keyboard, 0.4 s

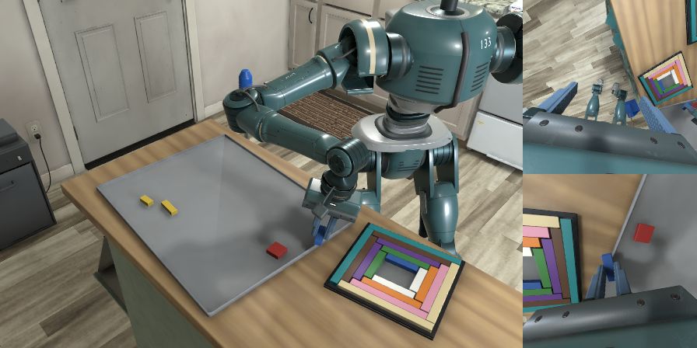R 129 678 717, -15 98 9, -95 -17 27, 16. L 597 421 672, 0 100 0, -99 0 -15, 110. Base. Camera 1602, 0 59 81, 100 0 0

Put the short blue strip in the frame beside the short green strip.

R> d84 f3 s39 k1 e11 j2 x6
